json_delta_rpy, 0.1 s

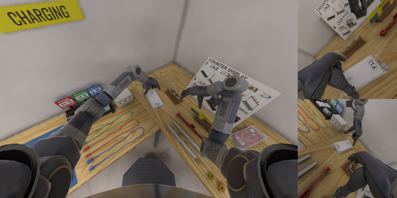R 463 -256 154, 0 1 -100, 63 78 0, 96, tips 15 -12 123, 21 105 124, 4 107 125, -13 107 122, -28 105 102. L 606 -29 89, 0 0 -100, -37 93 0, 72, tips 15 12 123, 16 -106 124, 6 -43 74, -10 -40 66, -21 -39 60. Base. Head 0 53. Camera 108 -1 655, 60 0 -80, 0 -100 0

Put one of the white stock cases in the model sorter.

{"left": {"position": {"x": -0.4, "y": -1.3, "z": -2.9}}}
